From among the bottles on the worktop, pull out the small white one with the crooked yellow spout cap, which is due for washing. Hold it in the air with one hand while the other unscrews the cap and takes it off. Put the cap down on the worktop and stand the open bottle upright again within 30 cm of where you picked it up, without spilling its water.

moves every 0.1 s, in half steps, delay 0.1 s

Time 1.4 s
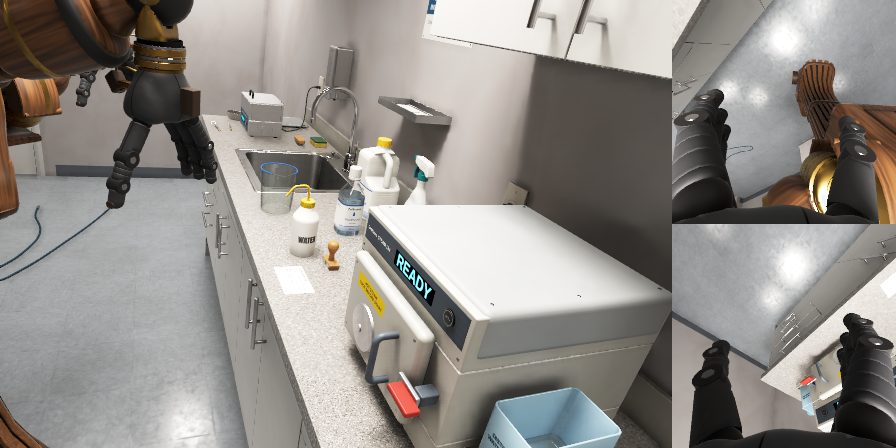C524 R451559402500600500544500590126t500425645i523574647m500574647r477574647e371530403 L384559518500600500456500410126t500576645i523426647m500426647r477426647e343522591

hold
R500494500e500496500 L500494500e500496500
R500484500e500484500 L500484500e500484500
R500470500e500470500 L497470500e500470500
R499456499e501464499 L497456500e494456497
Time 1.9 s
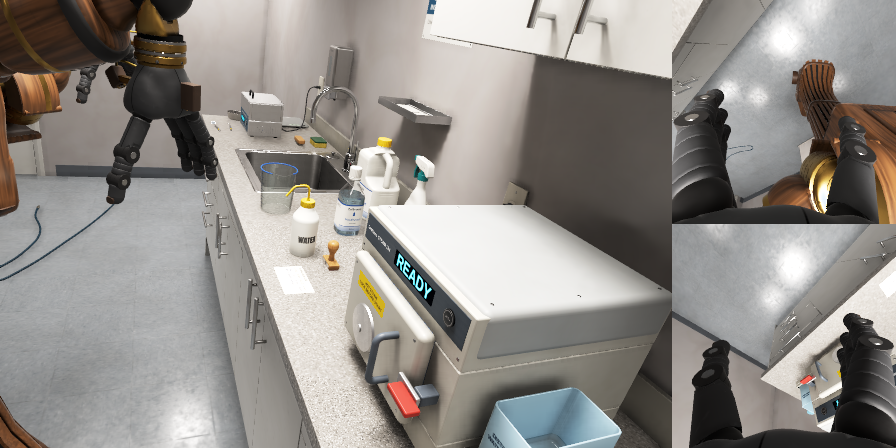C524 R451557402500600500544500590126t500425645i523574647m500574647r477574647e371528403 L384556518500600500456500410126t500576645i523426647m500426647r477426647e343520590

R497446500e501462499 L499446499e483440492
R500446500e501458499 L499446499e484440491
R500450500e500456500 L499452499e494452497
R500456500e500456500 L500456500e501458501
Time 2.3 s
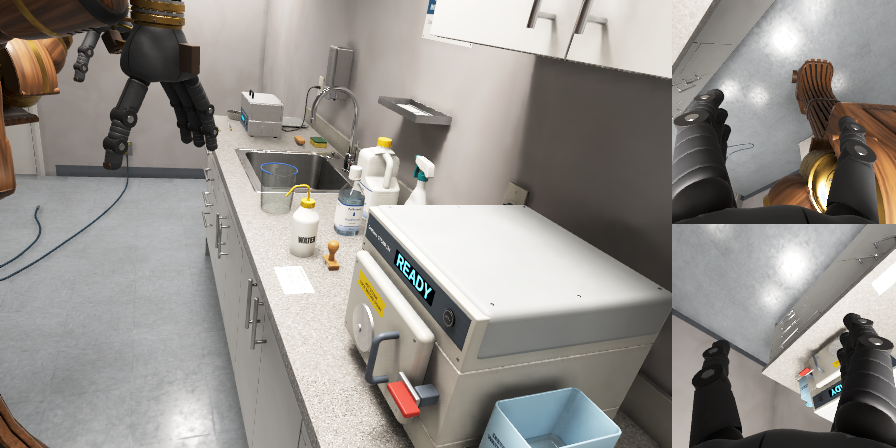C524 R451545402501600500544500590126t500425645i523574647m500574647r477574647e371520403 L384545518500600500456500410126t500576645i523426647m500426647r477426647e340508589

R501456501e500456500 L501456501e500458500
R501456501e500458500 L501458501e501460501
R500456500e500458500 L500458500e503460503
R500464500e500456500 L499464499e513470507
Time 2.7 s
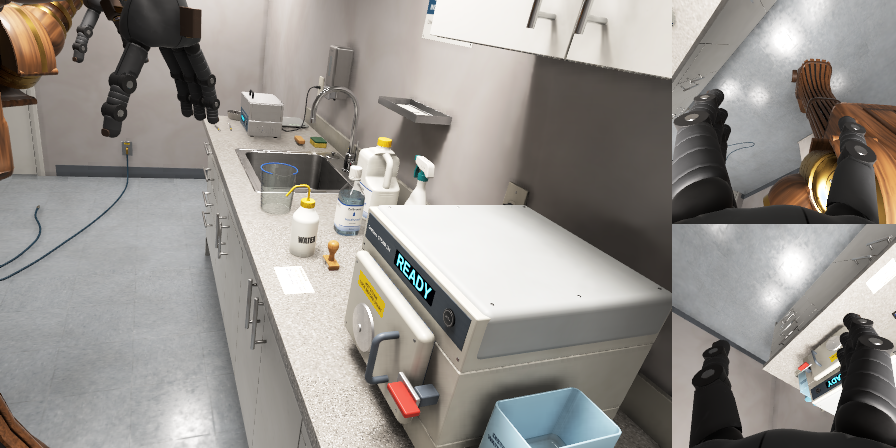C524 R451537402500600500544500590126t500425645i523574647m500574647r477574647e371510403 L384537518500600500456500410126t500576645i523426647m500426647r477426647e341499589

R500476500e499462501 L497476500e519486509
hold
hold
R500500500
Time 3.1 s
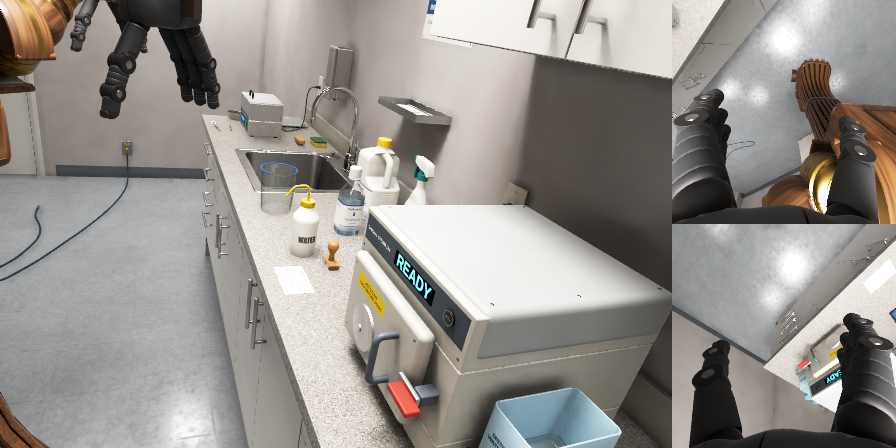C524 R451532402500600500544500590126t500425645i523574647m500574647r477574647e371502403 L384531518500600500456500410126t500576645i523426647m500426647r477426647e344495591

hold
L499498499
R499500499t500506500i500494500m500494500r500494500 L503498497499500501500t500494500i500506500m500506500r500506500
R503506500504502498500t500512500i500488500m500488500r500488500 L518500489493496505500t500488500i500512500m500512500r500512500
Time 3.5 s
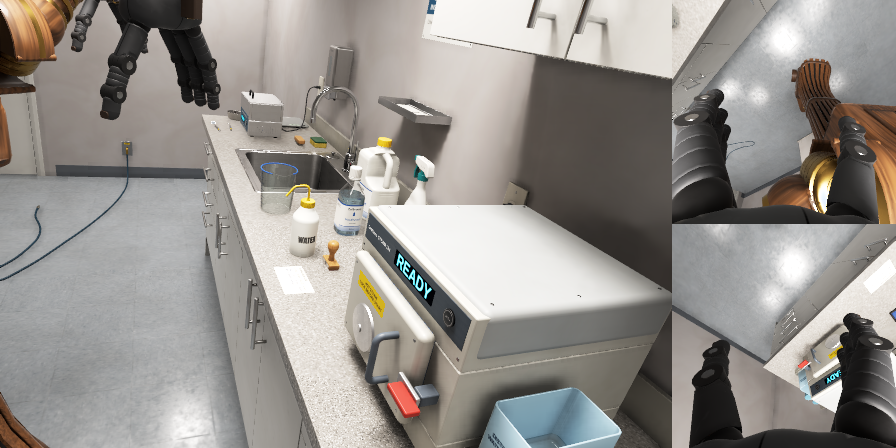C524 R451532402500600500544500590126t500425645i523573647m500573647r477573647e371502403 L384531518500600500456500410126t500576645i523426647m500426647r477426647e343495591

R507514501508506500500i500489500m500489500r500489500 L540502477485492511500t500488500i500512500m500512500r500512500
R513526501516512501500t500509499i500495499m500495499r500495499e512532481 L571506462471486520500t500490500i500511500m500511500r500511500
R517538499523516502500t500503501i500499500m500499500r500499500e516550474 L596510452462478527500t500493500i500511500m500511500r500511500
R520544499526516502500t500495500e514546472 L611516447456472530500t500494500i500511500m500511500r500511500
